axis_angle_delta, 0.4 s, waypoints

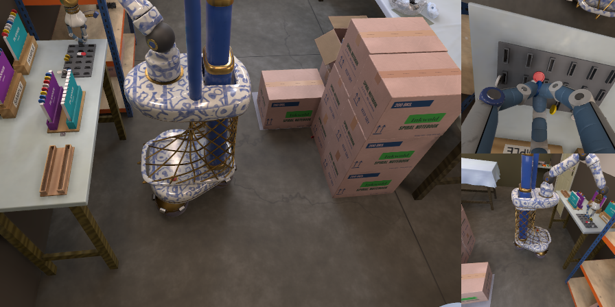R 439 -312 853, -1 0 -100, 31 95 0, 0, tips 0 -9 145, 5 5 144, -5 5 144. Base. Camera -14 1177 1915, -12 -58 -80, -99 13 6

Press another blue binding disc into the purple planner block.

position: 2.6 9.7 3.2; rotation: -0.02 0.08 1.00 5.8; gripper: 3.7; thumb: 0.0 2.9 -2.1; index: -3.2 -2.0 -3.3; middle: 3.1 -2.0 -3.2
base: -0.1 0.0 0.0
